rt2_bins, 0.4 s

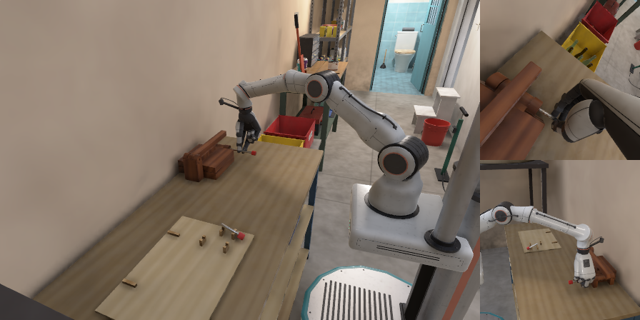R 717 -314 61, 3 50 -87, -7 -86 -50, 3, tips 22 54 176, 35 79 178, 10 79 178, -15 61 80, -31 59 72. Base. Camera 258 953 710, 30 -83 -47, -94 -33 -3

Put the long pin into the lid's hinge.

0 137 128 128 128 128 128 255 128 128 128 128 128 128 128 128 128 128 128 128 128 128 128 128 128 128
